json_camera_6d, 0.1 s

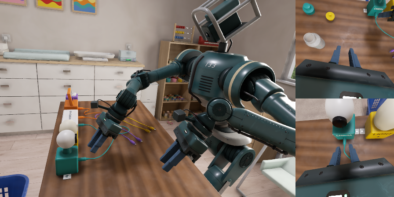R -197 173 696, -58 82 -2, -50 -33 80, 26. L 52 182 549, -65 74 18, -11 -33 94, 26. Base. Camera 476, 9 -94 -32
{"right": {"position": [-0.197, 0.173, 0.696], "rotation": [-0.647, -0.476, -0.595, -0.498, -0.327, 0.803], "gripper": 0.026}, "left": {"position": [0.052, 0.182, 0.549], "rotation": [-0.754, -0.588, -0.292, -0.110, -0.325, 0.939], "gripper": 0.026}, "base": [0.000, 0.000, 0.000]}

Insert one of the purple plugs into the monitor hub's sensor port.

{"right": {"position": [-0.184, 0.165, 0.713], "rotation": [-0.574, -0.436, -0.693, -0.626, -0.311, 0.715], "gripper": 0.026}, "left": {"position": [0.052, 0.182, 0.549], "rotation": [-0.755, -0.588, -0.292, -0.111, -0.325, 0.939], "gripper": 0.026}, "base": [0.000, 0.000, 0.000]}
